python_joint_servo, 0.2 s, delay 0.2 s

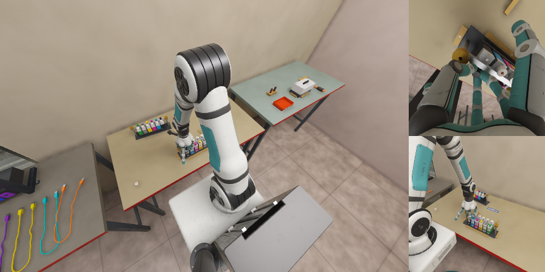R joints -1 24 132 0 24 110, 441 8 97, 1 0 -100, -32 -95 0, 8, tips 0 -12 145, 89 -29 145, 6 9 146, -7 11 146, -100 -33 140. Torso joints 786. Base. Camera -2 148 862, 49 -31 -81, -53 -85 0
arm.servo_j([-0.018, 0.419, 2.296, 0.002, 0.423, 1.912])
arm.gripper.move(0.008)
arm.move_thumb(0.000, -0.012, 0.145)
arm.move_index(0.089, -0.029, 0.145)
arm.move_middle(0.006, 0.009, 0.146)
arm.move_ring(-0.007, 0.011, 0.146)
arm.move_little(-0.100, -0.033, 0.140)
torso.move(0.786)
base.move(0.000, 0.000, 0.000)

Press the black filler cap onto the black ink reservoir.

arm.servo_j([-0.019, 0.421, 2.299, 0.003, 0.424, 1.916])
arm.gripper.move(0.000)
arm.move_thumb(0.000, -0.012, 0.146)
arm.move_middle(0.006, 0.008, 0.146)
arm.move_ring(-0.007, 0.010, 0.146)
torso.move(0.784)
